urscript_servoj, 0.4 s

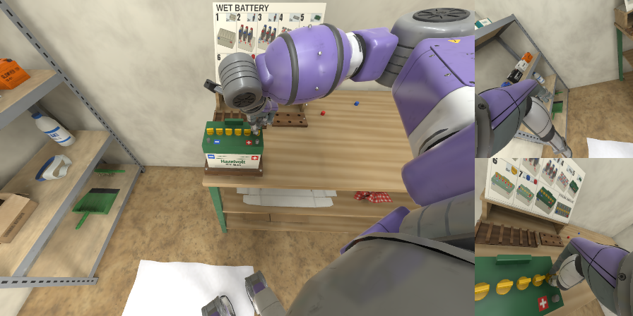R joints 112 54 -101 126 61 -110 136, 423 -256 1020, 0 0 -100, 39 -92 0, 0, tips 11 38 124, 16 55 126, 7 44 63, -10 43 56. L joints 4 54 50 134 69 -99 15, 331 398 1095, 0 0 -100, -100 0 0, 96, tips 15 12 123, 21 -106 124, 4 -106 125, -13 -107 122. Torso joints 484. Base. Head -27 53. Camera 124 -34 1366, 53 -28 -80, -46 -89 0
servoj([1.9514, 0.9398, -1.7659, 2.1940, 1.0697, -1.9126, 2.3804]) # right
rq_move(255) # right
set_thumb([0.011, 0.038, 0.124]) # right
set_index([0.016, 0.055, 0.126]) # right
set_middle([0.007, 0.044, 0.063]) # right
set_ring([-0.010, 0.043, 0.056]) # right
servoj([0.0662, 0.9490, 0.8677, 2.3451, 1.2111, -1.7245, 0.2572]) # left
rq_move(0) # left
set_thumb([0.015, 0.012, 0.123]) # left
set_index([0.021, -0.106, 0.124]) # left
set_middle([0.004, -0.106, 0.125]) # left
set_ring([-0.013, -0.107, 0.122]) # left
set_torso([0.484])
set_base([0.000, 0.000, 0.0000])
set_head([-0.4795, 0.9317])

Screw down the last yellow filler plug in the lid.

servoj([2.0510, 0.8343, -1.8964, 2.0647, 1.2833, -1.9233, 2.6843]) # right
rq_move(253) # right
set_thumb([0.020, 0.051, 0.120]) # right
set_index([0.018, 0.043, 0.121]) # right
set_middle([0.007, 0.045, 0.062]) # right
servoj([0.0601, 0.9430, 0.8618, 2.3436, 1.2041, -1.7203, 0.2526]) # left
set_torso([0.486])
set_base([0.000, 0.000, -0.0001])
set_head([-0.4786, 0.9303])
